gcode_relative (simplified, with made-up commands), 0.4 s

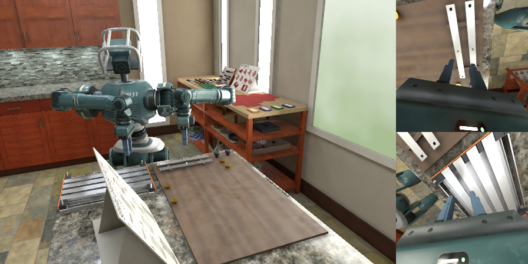R 436 93 1047, 0 0 -100, 100 0 0, 36. L 331 328 1048, 0 0 -100, -100 0 0, 36. Base. Camera 1581 439 1524, -94 -4 -33, -3 100 -3

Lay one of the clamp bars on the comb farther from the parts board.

M100 (base) -10.8 48.0 11.4
